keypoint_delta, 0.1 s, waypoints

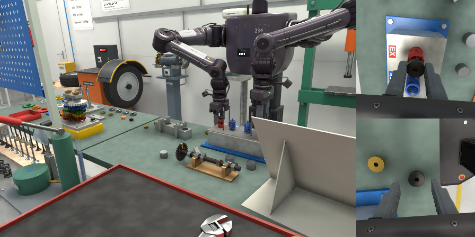R 181 458 1223, 0 100 0, 62 0 78, 44. L 309 349 974, 0 100 0, -62 0 -79, 25. Base. Camera 1360, -2 32 95, 100 5 0

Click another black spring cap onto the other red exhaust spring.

R500507501501499499500499500 L500506500516500520485501481 B500500500
